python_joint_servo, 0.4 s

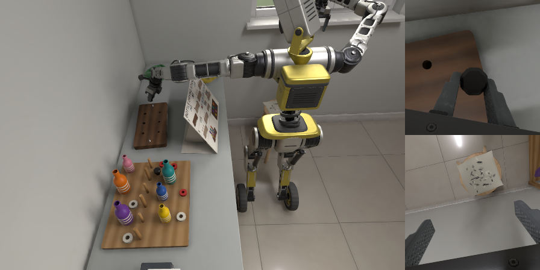R joints 118 41 -104 80 -70 97 -141, 498 -238 362, 0 0 -100, 0 100 0, 110. L joints 85 98 -114 69 -98 45 48, 272 748 96, 16 37 -91, 92 -39 0, 33. Torso joints 416. Base. Camera -923 401 1003, 69 3 -73, -1 -100 -5
right.servo_j([2.055, 0.708, -1.822, 1.404, -1.225, 1.701, -2.469])
right.gripper.move(0.110)
left.servo_j([1.488, 1.702, -1.998, 1.208, -1.705, 0.788, 0.829])
left.gripper.move(0.033)
torso.move(0.416)
base.move(0.000, 0.000, 0.000)

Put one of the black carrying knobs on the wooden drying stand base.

left.servo_j([1.427, 1.654, -2.073, 1.184, -1.670, 0.667, 0.880])
left.gripper.move(0.000)
